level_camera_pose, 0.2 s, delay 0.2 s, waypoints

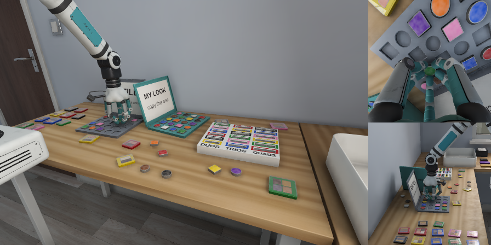R -299 304 796, 0 100 0, 38 0 92, 24, tips 0 -20 146, 20 -7 147, 12 16 146, -11 16 146, -18 -6 146. Base. Camera 333, -2 38 92, 100 4 0
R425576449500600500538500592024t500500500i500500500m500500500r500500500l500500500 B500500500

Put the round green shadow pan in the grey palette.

R426577449500600500538500592009t500500499i498500500m499498500r501498499l502500500
